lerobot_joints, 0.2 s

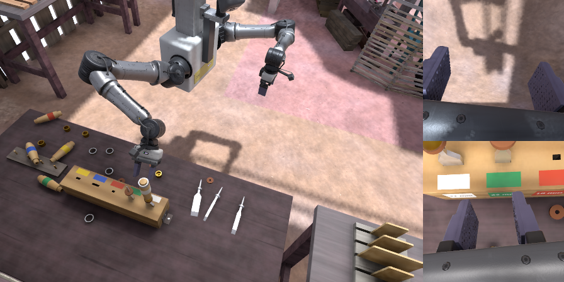R joints 38 129 -53 116 66 -62 -95, 258 -724 121, 17 -69 -70, -96 -29 5, 43. L joints 104 18 -85 103 105 -96 86, 449 2 107, 0 0 -100, 0 -100 0, 94. Torso joints 92. Base. Camera 678 -1064 983, -26 56 -79, 87 49 6
{"right_j1.pos": 38.1, "right_j2.pos": 129.3, "right_j3.pos": -52.6, "right_j4.pos": 116.1, "right_j5.pos": 66.5, "right_j6.pos": -62.3, "right_j7.pos": -94.7, "right_grip.pos": 46, "left_j1.pos": 103.8, "left_j2.pos": 18.3, "left_j3.pos": -85.3, "left_j4.pos": 102.7, "left_j5.pos": 104.9, "left_j6.pos": -95.8, "left_j7.pos": 85.7, "left_grip.pos": 100, "t1.pos": 92.2, "forward.pos": 0.0, "left.pos": 0.0, "turn_left.pos": 0.0}

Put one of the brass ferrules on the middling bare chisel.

{"right_j1.pos": 40.3, "right_j2.pos": 128.0, "right_j3.pos": -53.9, "right_j4.pos": 117.9, "right_j5.pos": 82.8, "right_j6.pos": -62.5, "right_j7.pos": -105.3, "right_grip.pos": 46, "left_j1.pos": 103.8, "left_j2.pos": 18.3, "left_j3.pos": -85.3, "left_j4.pos": 102.6, "left_j5.pos": 104.8, "left_j6.pos": -95.7, "left_j7.pos": 85.7, "left_grip.pos": 100, "t1.pos": 92.4, "forward.pos": 0.0, "left.pos": 0.0, "turn_left.pos": 0.0}
